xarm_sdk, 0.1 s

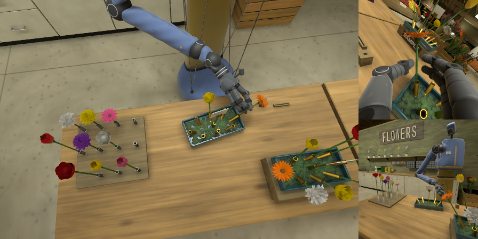R 627 -152 906, 91 32 -26, 41 -76 50, 17, tips 0 -21 177, 15 19 178, -15 19 178. Base. Camera 869 -557 1711, -33 11 -94, 33 95 -1
arm.set_servo_cartesian([626.9, -151.7, 905.8, 117.7, -55.5, 86.0])
arm.set_gripper_position(96)
arm.move_thumb(0.0, -20.7, 176.9)
arm.move_index(15.2, 19.1, 178.4)
arm.move_middle(-15.2, 19.1, 178.4)
base.move(0.0, 0.0, 0.0)

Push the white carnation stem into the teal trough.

arm.set_servo_cartesian([601.1, -160.7, 915.6, 117.7, -55.5, 86.0])
arm.set_gripper_position(99)
arm.move_thumb(0.0, -20.8, 176.9)
arm.move_index(15.2, 19.5, 178.4)
arm.move_middle(-15.2, 19.5, 178.4)
base.move(0.0, -0.1, 0.0)
